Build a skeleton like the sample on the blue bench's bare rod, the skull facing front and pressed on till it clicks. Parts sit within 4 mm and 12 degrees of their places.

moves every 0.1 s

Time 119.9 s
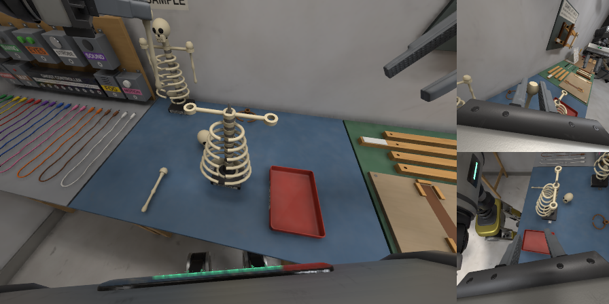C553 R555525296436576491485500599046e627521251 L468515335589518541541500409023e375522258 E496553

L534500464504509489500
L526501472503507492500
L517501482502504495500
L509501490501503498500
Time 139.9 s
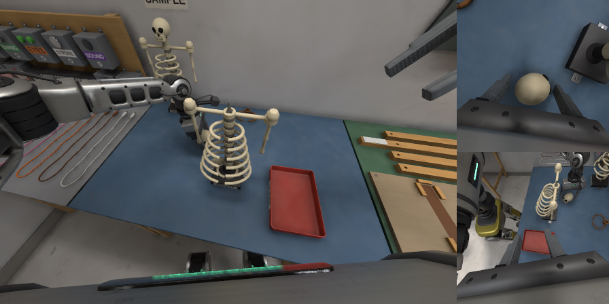C553 R555525295436576491485500599046e627521252 L479609346526597499497500400081e415537298 E496553

L500500500500500500460
L500501500500500500490
L500501500500500500490
L500501500500500500490
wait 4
L500491500
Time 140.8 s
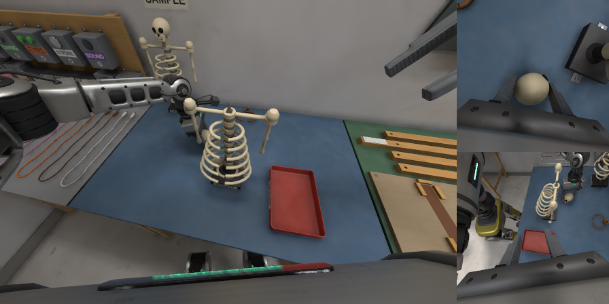C553 R555525295436576491485500599046e627521252 L479609346526597499497500400062e415537298 E496553

L500479500500501500500
L500463501500504500500
L500453501500507500500
L499447501500509500500
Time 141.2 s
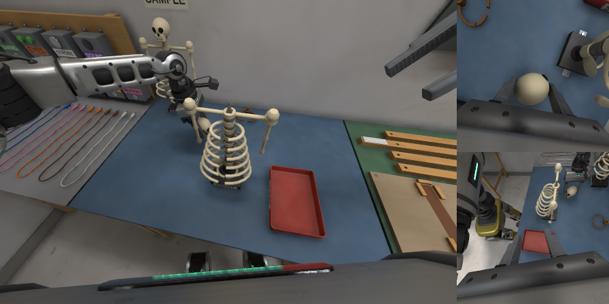C553 R555525295436576491485500599046e627521252 L479592347526597498490501401062e414531298 E496553

L498446501499511500500
L498446501499512500500
L499446501500513500500
L499445501500513500500
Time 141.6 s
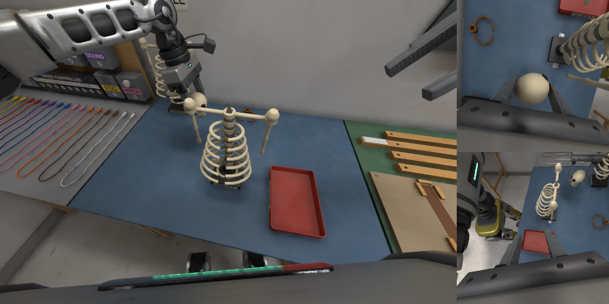C553 R555525295436576491485500599046e627521252 L478572347525597493474500403062e415521298 E496553

L499445501500512500500
L499446500500512500500
L501448497500513500500e515473500
L509453488500514500500
